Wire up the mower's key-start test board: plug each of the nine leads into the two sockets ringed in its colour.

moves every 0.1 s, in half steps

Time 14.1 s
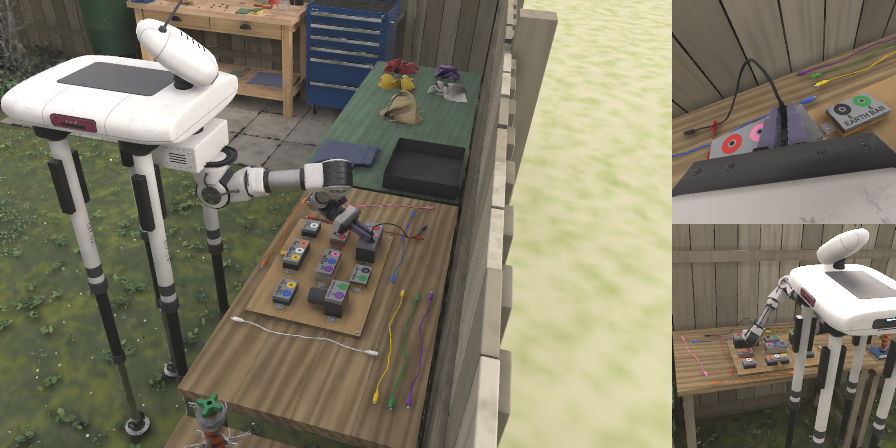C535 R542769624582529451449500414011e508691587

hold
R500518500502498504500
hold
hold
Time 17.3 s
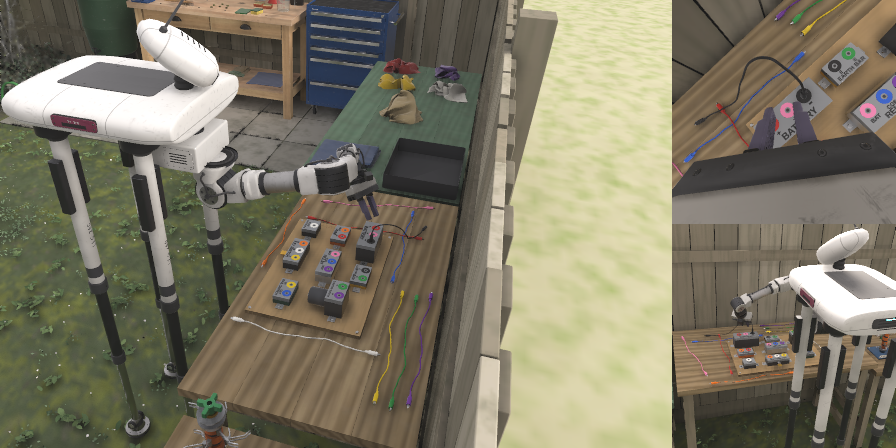C535 R543757636538582457425500434026e505686575

R528498520528538520500e507526504
R531498522528538517500e506524503
R538498526529538515500e509530511
R550502534532538512500e511532518
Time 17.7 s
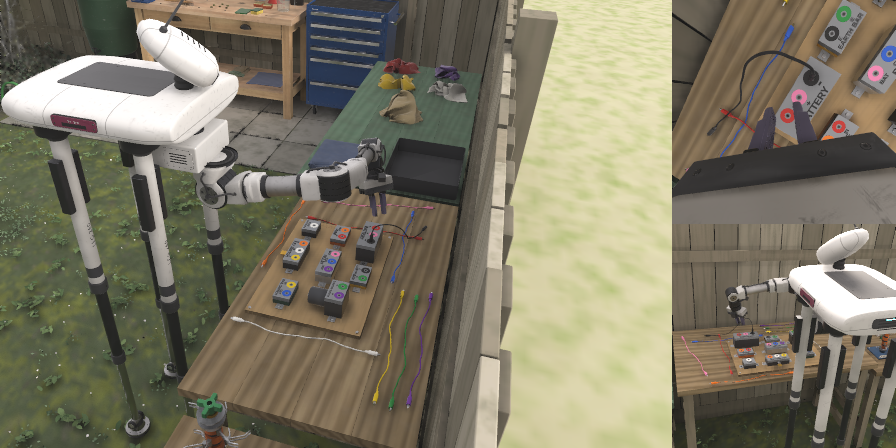C535 R549757641515593468410500457026e506692576

R562502542533540511500
R577500552533540508500
R588500560533538505500
R594500565533538502500
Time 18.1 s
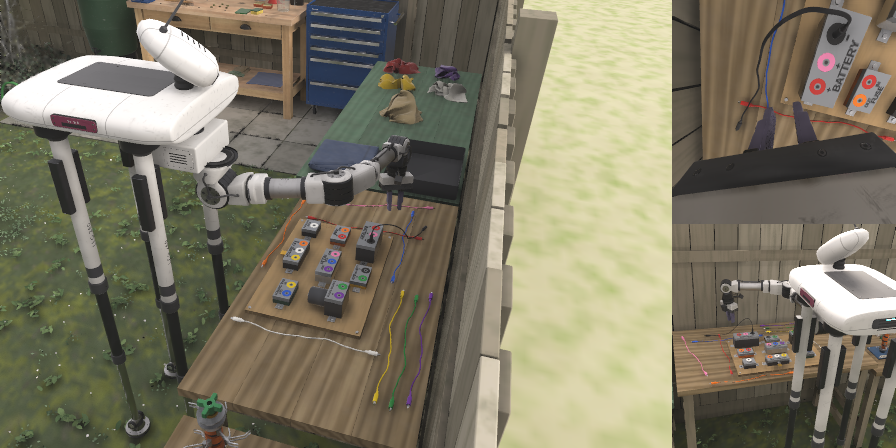C535 R562757649503599486402500481026e509699585

R594504565534538501500e510528582
R596510564534538498500e505524588
R594518563534538495500e498528589
R588538560534540492500e495538587
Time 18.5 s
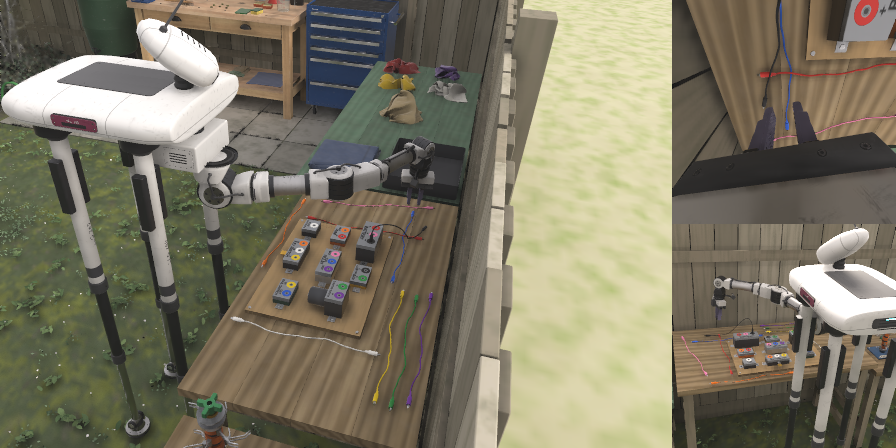C535 R583759664500599512401499511026e510705603

R581560553533540490500e491540573
R563582540533538487500e497554519
R544594526532538485500e504566463
R523592513526532486500e506564433
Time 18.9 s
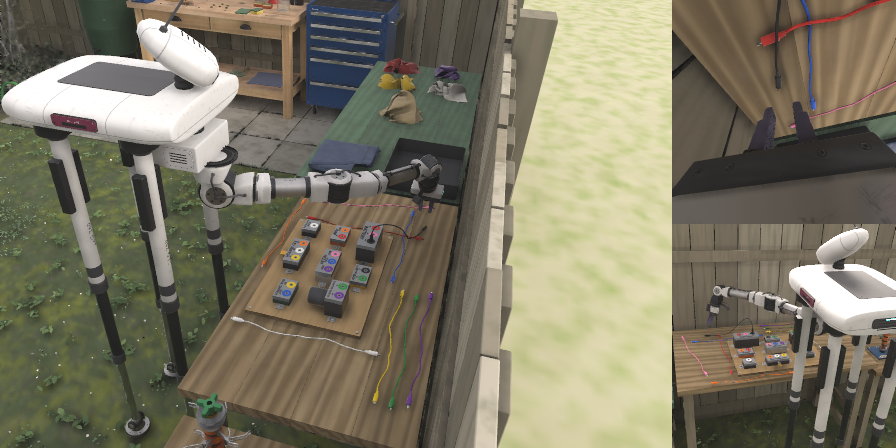C535 R595774673513594532407499538026e509715609

R509578508521524489500
R502558504511514494500
R500542500
R500522503
